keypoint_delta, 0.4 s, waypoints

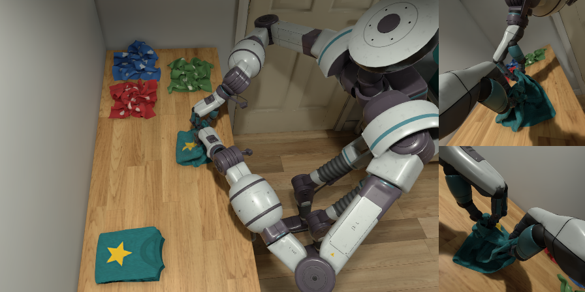R -13 1117 967, -13 99 -2, -93 -13 -34, 0, tips 17 43 153, 29 61 153, 11 65 156. L 1 1120 869, -21 91 35, 46 41 -78, 0, tips 21 -50 152, 24 -71 155, 6 -68 154. Base. Camera 2019, 4 79 61, 100 -5 0

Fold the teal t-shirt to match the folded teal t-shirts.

R490479498t509537485i500482491m496484492 L489477498507505488501503495t505471487i504525490m501510495 B500500500
